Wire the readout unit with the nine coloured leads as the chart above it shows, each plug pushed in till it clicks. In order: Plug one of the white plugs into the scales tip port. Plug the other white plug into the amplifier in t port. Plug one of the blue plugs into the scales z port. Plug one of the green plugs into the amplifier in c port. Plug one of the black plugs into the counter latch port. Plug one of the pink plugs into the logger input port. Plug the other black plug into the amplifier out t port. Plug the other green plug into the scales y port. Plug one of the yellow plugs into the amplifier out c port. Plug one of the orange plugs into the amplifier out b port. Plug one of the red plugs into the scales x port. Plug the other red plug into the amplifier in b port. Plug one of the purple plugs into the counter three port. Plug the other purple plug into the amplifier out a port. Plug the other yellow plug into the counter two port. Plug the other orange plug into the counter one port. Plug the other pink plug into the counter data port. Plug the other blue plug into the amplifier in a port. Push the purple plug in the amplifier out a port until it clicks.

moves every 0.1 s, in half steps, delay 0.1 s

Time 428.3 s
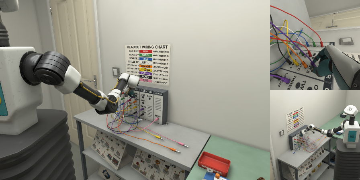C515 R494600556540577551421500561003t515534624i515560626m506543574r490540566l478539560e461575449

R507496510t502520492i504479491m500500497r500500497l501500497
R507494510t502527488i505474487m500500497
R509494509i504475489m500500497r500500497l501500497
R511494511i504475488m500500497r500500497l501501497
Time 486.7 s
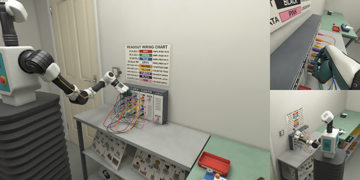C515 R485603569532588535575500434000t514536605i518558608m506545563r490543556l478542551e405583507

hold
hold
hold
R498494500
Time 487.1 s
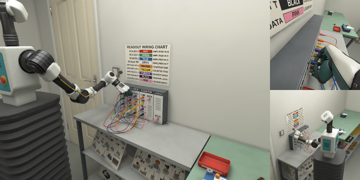C515 R486603571532588535575500434000t514536605i518558608m506545563r490543556l478542551e406581508

R494496494
R494496494
R494496494
Rt506519489i504481486m500500499
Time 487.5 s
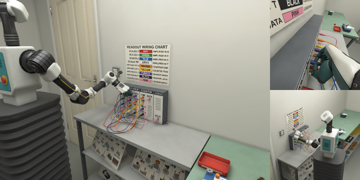C515 R486603571532588536575500434001t515536606i518558609m506545563r490543556l478542551e406582507

Rt506517491i504483488
Rt506519489i504481486
Rt503510495i502490494
Rt499500500i500499500m500500501
R494494496t499498500i499502500
Rt499496500i499504500
R494490496t500492501i499510499m500499503r500499502l500499501
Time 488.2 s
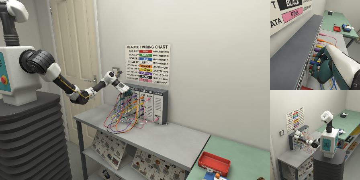C515 R486603570532588536575500434003t515534606i519559609m506545563r490543556l478542551e405583507

R496478494t501491502i499509499m500499506r500500504l501497503
R503470486t502496500i499505499m500500506r500499504l500499504
R516468475m500500506r500497504l500499503
R534476464i500499500m500500505r500497504l500499505
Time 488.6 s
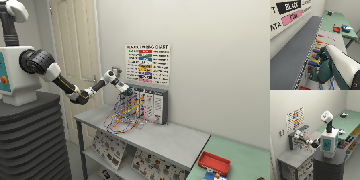C515 R485600569532588536575500434016t516526608i517568608m506544568r490542559l478540553e406583506

R549490457m500499504r500498504
R548506463r500500502l501500504
R535518476m500500501r500500502l501500502
R515524491
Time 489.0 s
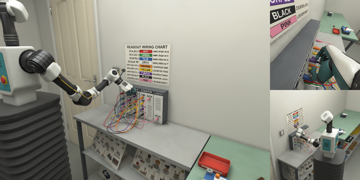C515 R494598561532588536575500434014t517527606i517567608m506543574r490540564l478539558e413583501

R504526498r500500502
R500520502r500501501
hold
hold
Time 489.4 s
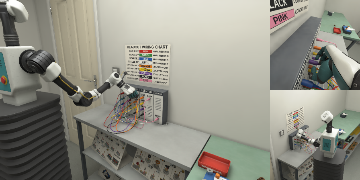C515 R497604560532588536575500434014t517527606i517567608m506543574r490540566l479539560e414584500

Rm500500501
hold
Rt500505500i500495500
hold
Ri501495500
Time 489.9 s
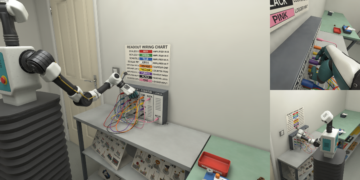C515 R497604560532588536575500434010t517529606i517565608m506543573r490540566l479539560e414584500

Ri501495500
Ri501495500
Rt500501500i500495500
Rt501503500i500500499
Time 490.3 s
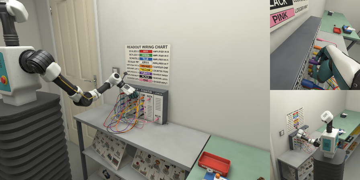C515 R497604560532588536575500434005t517532606i518560609m506543573r490540566l479539560e414584500

R496498500t501504500
Rt500500499i500498499
Rt501506496i502490496m500500499r500500499l500500499
Rt502514491i504482490m500500497r500500497l500500497
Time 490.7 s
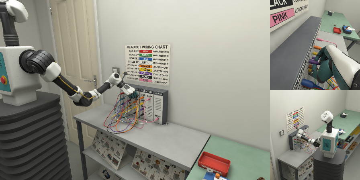C515 R497604560532588536575500434003t517534606i518560608m506544574r490540566l479539560e414584500

Rt503520488i505479486m500500497
Rm500500497r500500497l501500497
Rm500500497r500500497l501501497
Rt502520488m500500497
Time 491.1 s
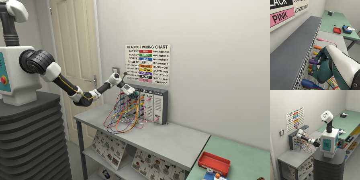C515 R497604560532588536575500434000t518535605i518558607m506544570r491540562l479539556e414584500

Rm500500497r500500497l500500498
Rm500500497r499500497l500500498
R498496502
R498496506m500500497r500501498l500501498
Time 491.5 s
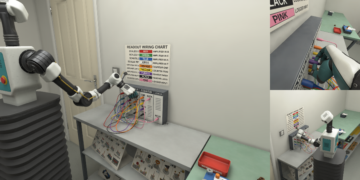C515 R497604561532588536575500434000t518536605i518558607m506544566r490540559l479540553e414584500

R501496510
R505496514
Rm500501499r499501499l500501499
hold
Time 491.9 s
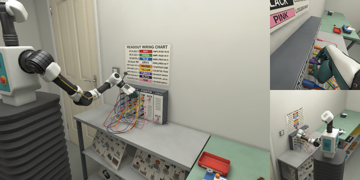C515 R497604561532588536575500434000t516536605i518558607m506544564r491541557l479541552e414583501

hold
R498496502r500501499
R496496494
R494496494
hold
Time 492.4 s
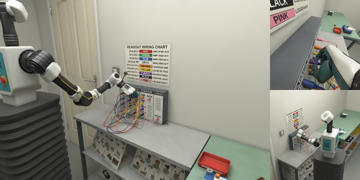C515 R497604561532588536575500434001t517536606i518558607m506545563r490542556l478541551e414584500

Rt503517489i504481488r500501499
Rt503519488i504480487
R496496498r500501500
R496496498t501510494i502489494
R496496496t499500500i500499500r500499500
Rt499498500i499502500
